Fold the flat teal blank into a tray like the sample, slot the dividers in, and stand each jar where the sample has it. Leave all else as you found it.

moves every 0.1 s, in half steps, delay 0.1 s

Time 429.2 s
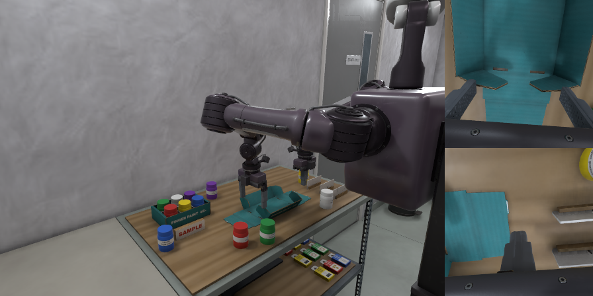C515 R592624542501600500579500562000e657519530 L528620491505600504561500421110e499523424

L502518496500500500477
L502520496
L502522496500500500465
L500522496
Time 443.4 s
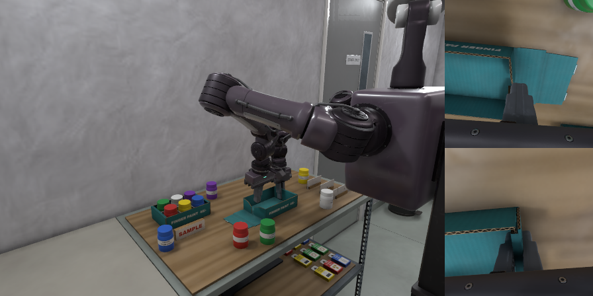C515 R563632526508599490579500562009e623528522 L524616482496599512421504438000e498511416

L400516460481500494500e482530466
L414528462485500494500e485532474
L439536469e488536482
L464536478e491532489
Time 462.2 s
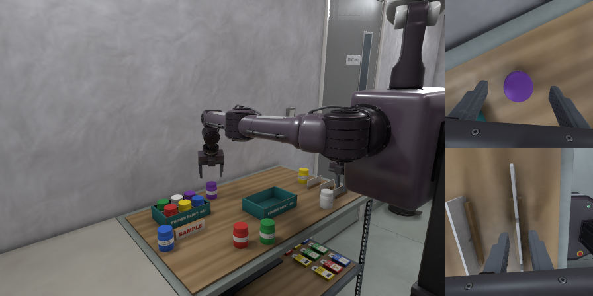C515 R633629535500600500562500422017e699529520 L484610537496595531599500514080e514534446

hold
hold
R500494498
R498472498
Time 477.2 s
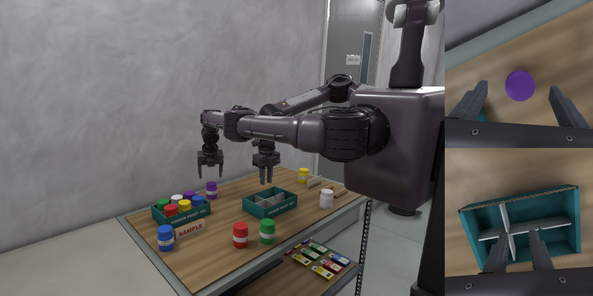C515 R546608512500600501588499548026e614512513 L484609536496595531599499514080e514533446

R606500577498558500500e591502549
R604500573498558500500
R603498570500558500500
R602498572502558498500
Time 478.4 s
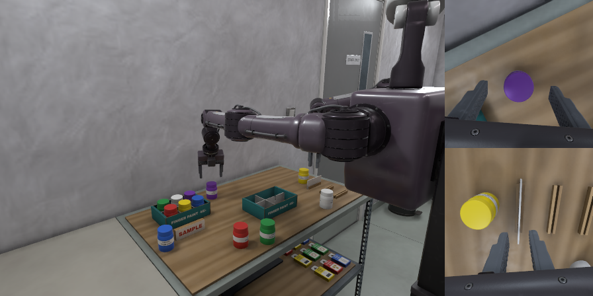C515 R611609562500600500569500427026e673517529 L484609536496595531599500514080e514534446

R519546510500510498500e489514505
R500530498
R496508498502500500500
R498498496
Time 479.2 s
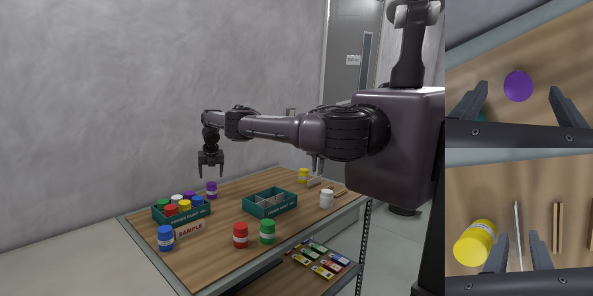C515 R616619566500600501562500422026e675522529 L484609536496595531599500514080e514534446

R500550498498500500500
R500544498500500502474
R500526496
R500506496
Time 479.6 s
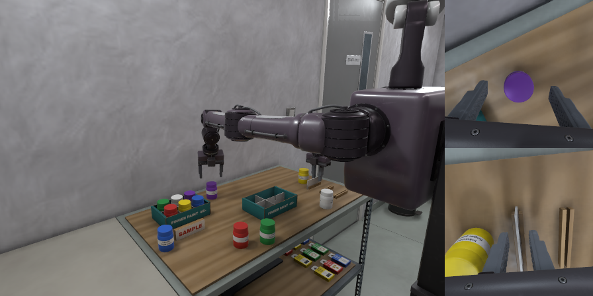C515 R616628566500600500562500422026e674526530 L484610537496595531599500514080e514534446

hold
hold
hold
R500494496
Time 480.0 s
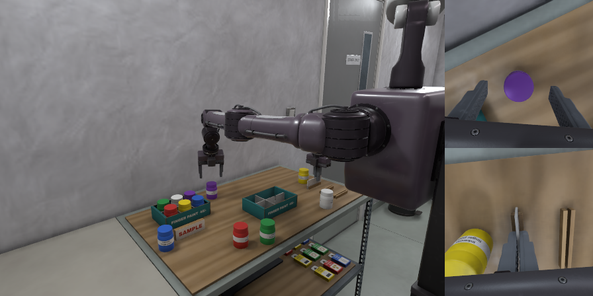C515 R616628566499600500562500422002e674526530 L484609536496595531599500514080e514534446

R500472496
R500442496
R498414496
R493400491500496500500e499456494
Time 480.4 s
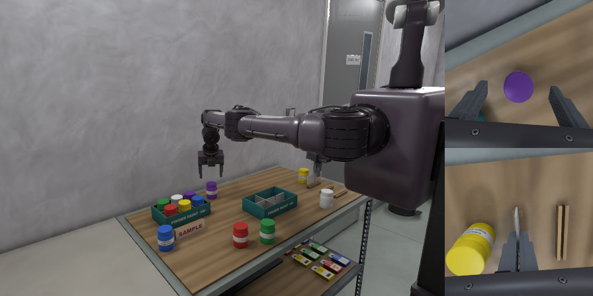C515 R616620566499600500562501422002e675523529 L484610537496595531599500514080e514534446

R467412474500478498500
R439438453500458498500
R415472436498444500500
R406494429500438500500
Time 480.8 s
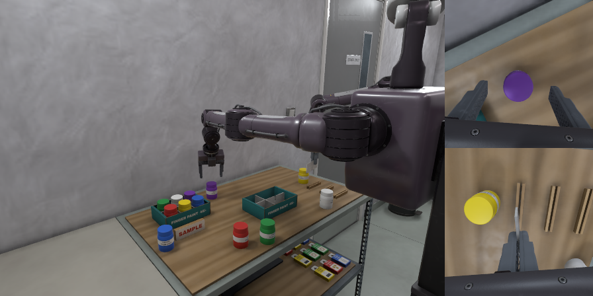C515 R604604557500600500581500442002e670514529 L484609536496595531599500514080e514534446

R402504424500434500500
R402506424500434500500e411488500
R404506424500434500500e406488493
R404504424500436502500e405492487
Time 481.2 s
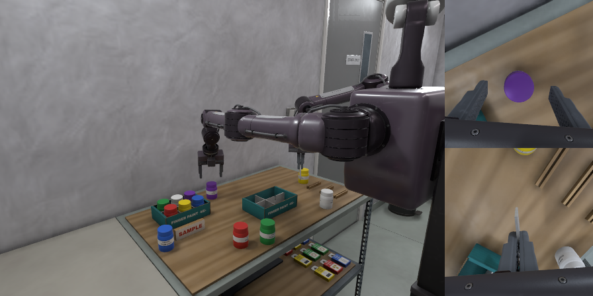C515 R583605541501600500599500489002e652512529 L484610537496595531599500514080e514534446

R404504424500436502500
R406504427500434502500
R406504429500436502500
R411504431500440500500
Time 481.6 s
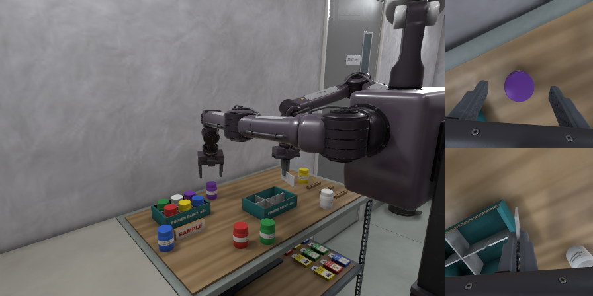C515 R561606525500600500593500538002e632511523 L484610536496595531599500514080e514534446

R430504446500452500500
R452502460500466502500
R478500479500484502500
hold
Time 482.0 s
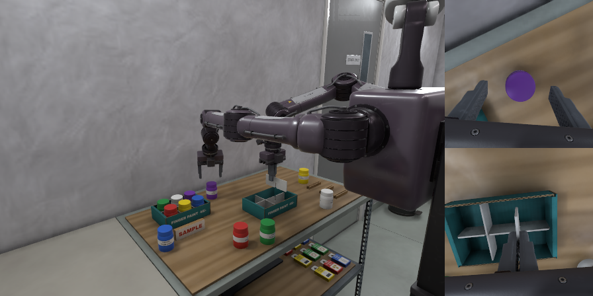C515 R550607516500600500579500561002e621511518 L483610536496595531599499514080e514534446

R504498500500500502500
R504498500
R504498500500500500500
hold
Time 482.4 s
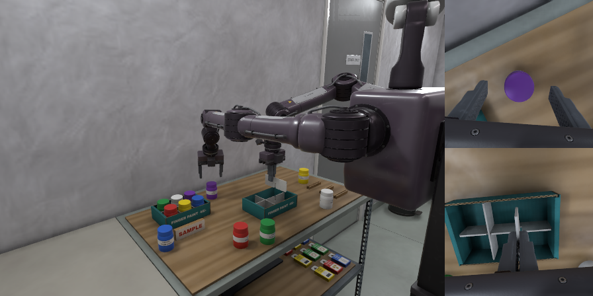C515 R550607516500600500579501561002e621511517 L484610536496595531599500514080e514534446

R502504498
R498526496
R496548496500500498500 L505498495500498500500
R498558498e473530491 L505504495496486500500
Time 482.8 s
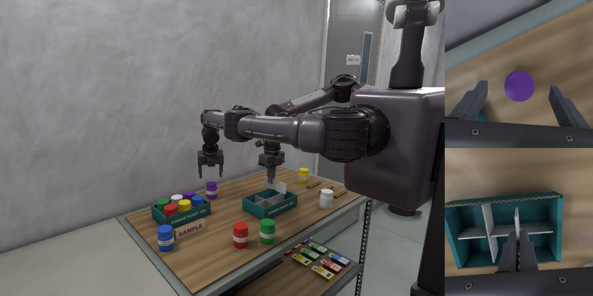C515 R549611515500600500579500561002e620513517 L484609536496595531599500514080e514534446

R502558498e479530493 L505510495494474499500
R504556498e486536498 L509518495494468499500
R506554501 L509528493494466499500
R504546500 L509538493496478502500
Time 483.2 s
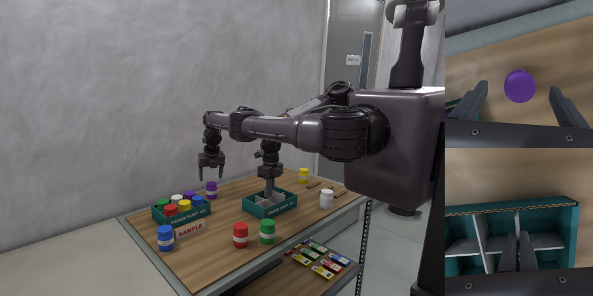C515 R548622515501600499579500561002e616519516 L484613536492596526594500533080e517535449

R508552497 L505544495
R509552495 L500532496
hold
hold
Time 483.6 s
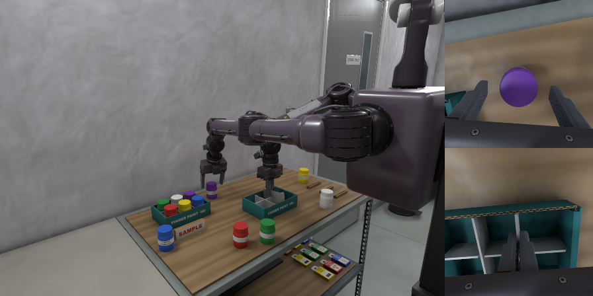C515 R548623516500600500579500561002e615521516 L485620535489596524592501539080e523539454

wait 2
R511552493
R511556493
hold
R498502502500500500500 L500502500
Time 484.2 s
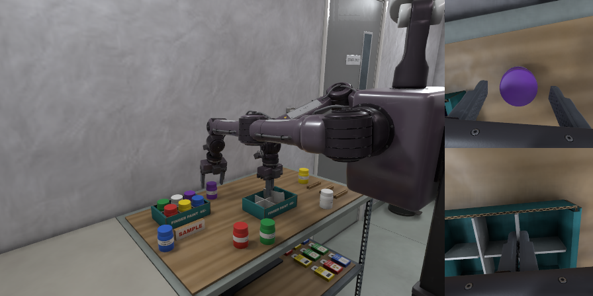C515 R548623516500600500579500561002e615521516 L485620535489596524592501539080e524539454

hold
L500498498
hold
hold
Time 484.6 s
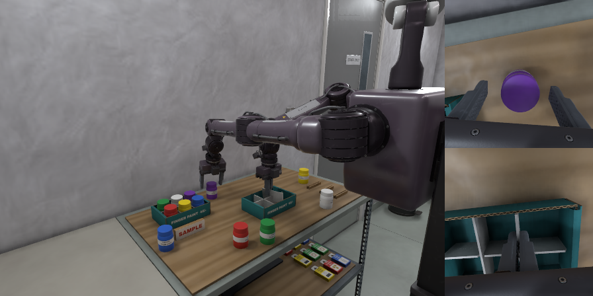C515 R547623517500600500579500561002e615520516 L484620536489597524592501539080e522539453

R506496497
R504486496
R502472500
R502462500
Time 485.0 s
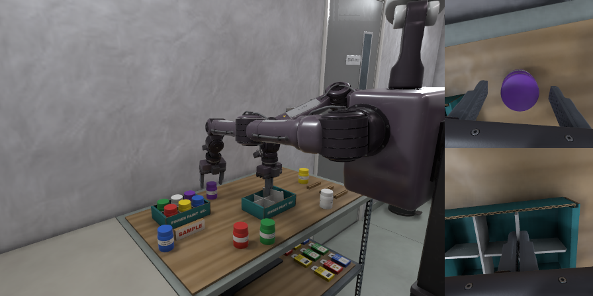C515 R547621517500600500579500561002e616519516 L484620536489597524592501539080e522539453

R504462498500498500500
R508466497
R510474499498498500500
R510482501498498500500
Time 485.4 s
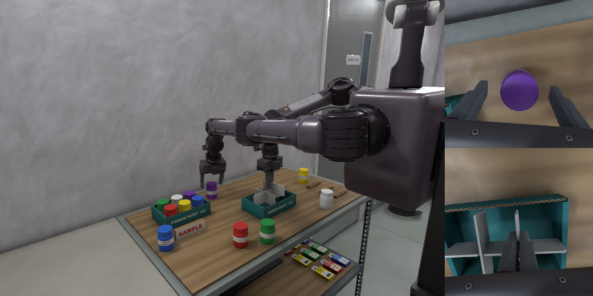C515 R548613517500600500579500562002e618515517 L484620536489597524592501539080e522539453

R508492501
hold
hold
R502498496506498503500 L507484491498500500460
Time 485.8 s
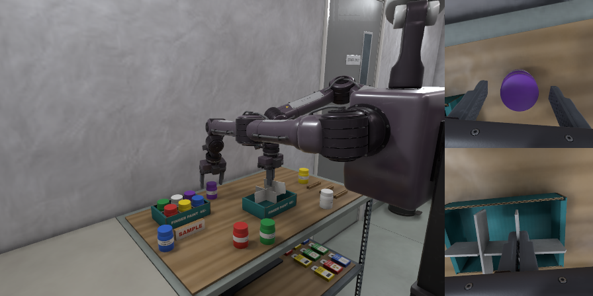C515 R549613517500600499578500562002e619514517 L484620536489597524592501539080e522539453

R500496496507498505500 L507468491494500497460
R500496498509498507500e504494500 L509456493494500497460e550484534
R504496500507498507500 L516460486495506495500e498464500
R502496500507498507500 L528468471495516493500
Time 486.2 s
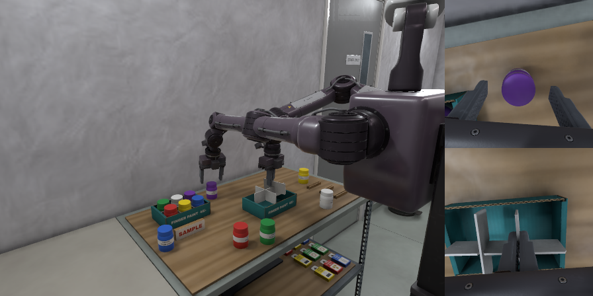C515 R548612517496600505577500564002e620513517 L484613537491597521593500538077e529537458

R500504496507498505500 L533478462499522492460
R496500496507498505500 L534472466501524494464
R498502498 L543482463501530492500
R504508500 L557492458505538491500
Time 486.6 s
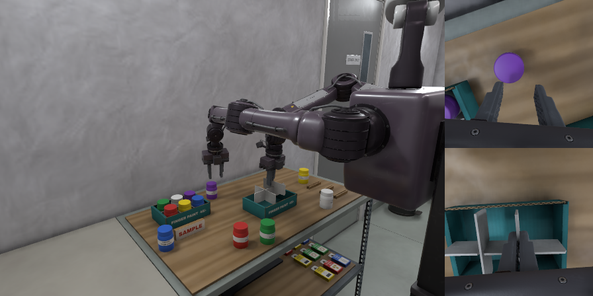C515 R548612517492599510576500565002e621512518 L492608530501598521598495519033e512528444

R506514501 L564498455509544491500
R504522498 L572500448513550489500
R502530498 L583500441518558488500
R502530498500502502500 L588500436521560488500
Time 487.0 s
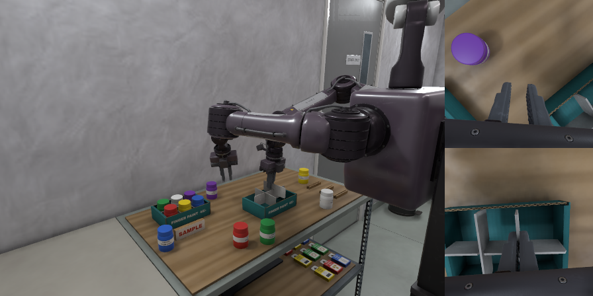C515 R548616517492599509576500564002e621513518 L505608521514596526599489487020e502529431

R502526498 L588500436523560491500
R504522500 L588502438527558491500
R504514500502502500500 L588502440529558491500
L583514443531552494500
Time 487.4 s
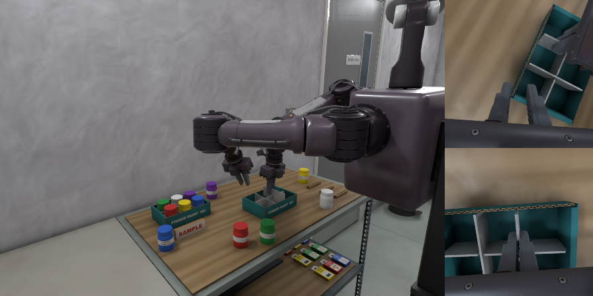C515 R548622517492599510577500563002e620518519 L526608505536587534579491439020e493534408

R502502498 L574530448529546495500
L548544465519530496500
L519550488
L504536500502502500500
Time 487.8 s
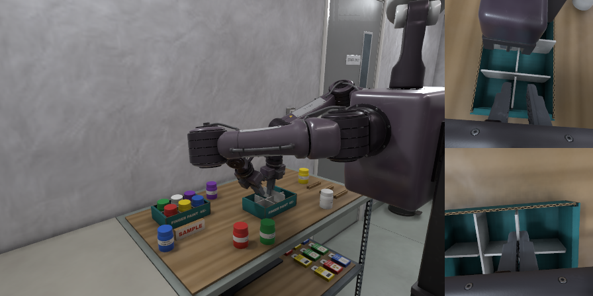C515 R548623517492599510578500563002e619518519 L536617498546581537563500422020e492540401

L502514502
hold
R504498498500500500500
hold
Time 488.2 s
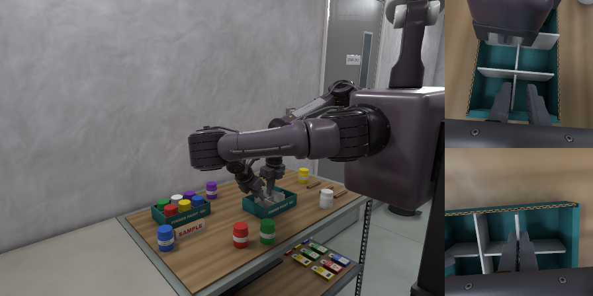C515 R548623517492599510578500563002e619518519 L536619498546581537562500422020e493540401

hold
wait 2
R504498500 L504498502
L504498504
hold
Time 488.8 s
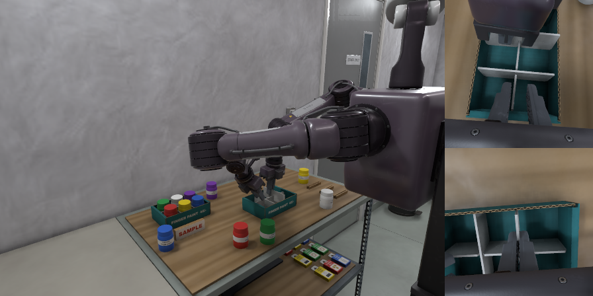C515 R548622517492599510578500563002e619518519 L536619499546581537562500422020e493540402

hold
hold
L506516501
L507534505
L509538505
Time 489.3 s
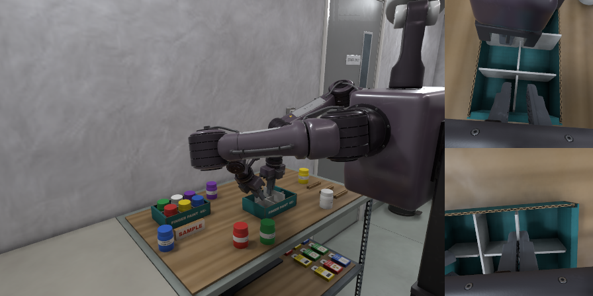C515 R548622517492599510578500563002e619518519 L536621499546581537562500422020e493542403

L509530505
L506516503
hold
hold
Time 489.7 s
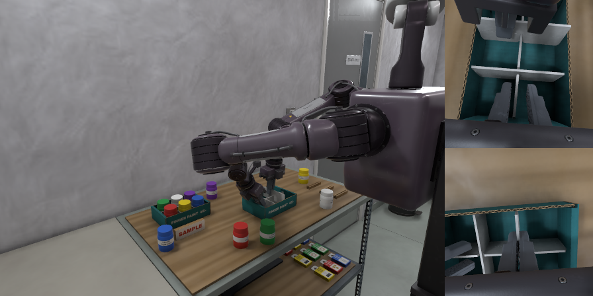C515 R548622517492599510578500563002e619518519 L537627500546581537562500422020e494544405

L502498498500500500480
L502498500
hold
hold
hold
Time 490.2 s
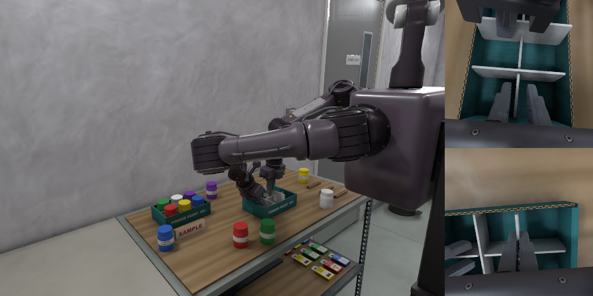C515 R548622517492599510578500563002e619518519 L537627501546581537562500422016e494544405

hold
hold
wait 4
R504500500
R506500503
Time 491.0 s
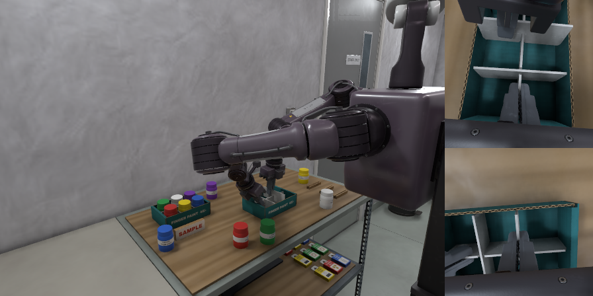C515 R548622517492599510577500563002e619518519 L537627501545581537563500422002e494544405

R507500505
R509500505
R509502505
R509502505
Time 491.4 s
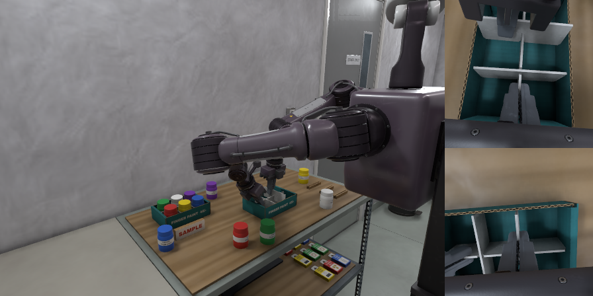C515 R549623517492599509578501563002e620518519 L537627501546581537563500422002e494544405

hold
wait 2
R509502505
R511502507
hold
